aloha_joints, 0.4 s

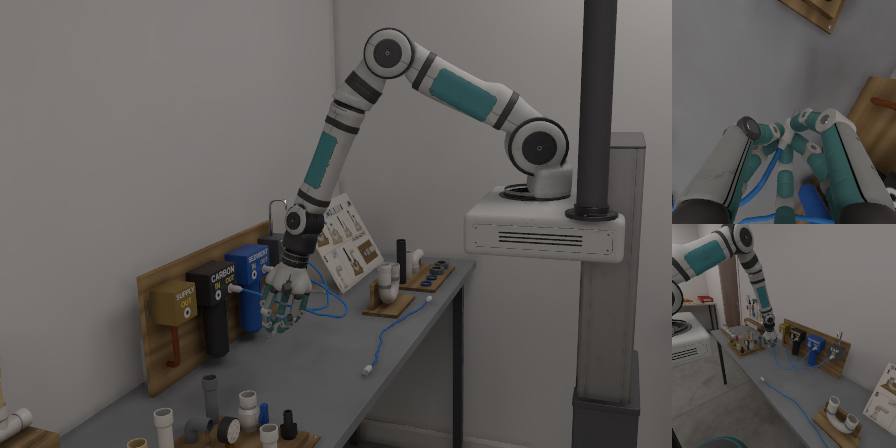R joints -14 50 106 33 9 14, 606 154 152, 25 14 -96, 83 -54 14, 8, tips 0 -13 146, 23 -7 146, 9 10 146, -5 10 145, -10 -4 144. Torso joints 937. Base. Camera -102 1436 711, 39 -90 -22, -92 -39 -4
[-0.238, 0.880, 1.848, 0.570, 0.152, 0.245, 0.05, 0.000, -0.013, 0.146, 0.023, -0.007, 0.146, 0.009, 0.010, 0.146, -0.005, 0.010, 0.145, -0.010, -0.004, 0.144, 0.937, 0.000, 0.000, 0.000]

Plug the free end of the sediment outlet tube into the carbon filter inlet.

[-0.246, 0.839, 1.882, 0.823, -0.060, 0.481, 0.33, 0.000, 0.028, 0.105, -0.026, 0.008, 0.091, -0.022, -0.031, 0.080, 0.022, -0.031, 0.082, 0.035, 0.012, 0.084, 0.937, 0.000, 0.000, 0.000]
